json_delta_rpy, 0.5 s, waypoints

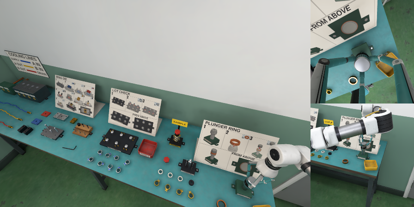R 477 -503 137, 0 0 -100, -95 -32 0, 41, tips 0 -27 198, 23 14 199, -24 13 199. Base. Camera 140 -6 1011, 72 5 -69, 6 -100 -1

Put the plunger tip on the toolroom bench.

{"arm": {"position": {"x": -0.1, "y": -0.3, "z": 0.6}, "rotation": {"roll": 0.0, "pitch": -0.1, "yaw": 71.6}, "grip": 0.15, "thumb": {"thumb_x": 0.0, "thumb_y": 11.8, "thumb_z": -3.0}, "index": {"index_x": -15.1, "index_y": -11.5, "index_z": -5.0}, "middle": {"middle_x": 17.0, "middle_y": -8.1, "middle_z": -5.0}}}
